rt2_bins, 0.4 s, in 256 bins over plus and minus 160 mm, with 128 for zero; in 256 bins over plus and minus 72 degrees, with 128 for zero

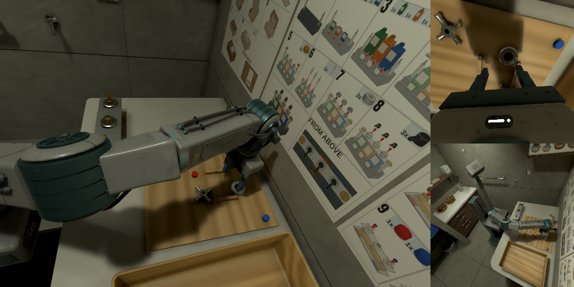R 694 -71 938, -2 -1 -100, 25 -97 0, 63. Base. Camera 447 -379 1432, 33 63 -70, 94 -28 19

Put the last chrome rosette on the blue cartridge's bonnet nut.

0 140 119 125 127 128 129 109 128 128 128
